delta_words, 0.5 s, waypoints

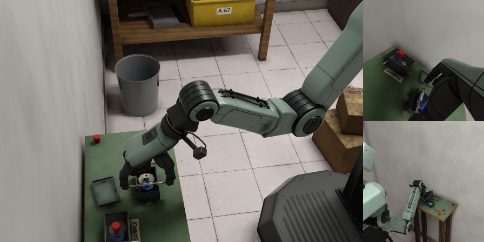R -83 871 690, 0 100 0, -99 0 -13, 59, tips 19 3 149, 19 110 150, 8 53 78, -13 50 69. Base. Camera 932, 0 69 72, 100 0 0

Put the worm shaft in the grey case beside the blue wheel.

R down 5 ccw 1 close 15t500507501i500493501m500500501r500500501 B500500500
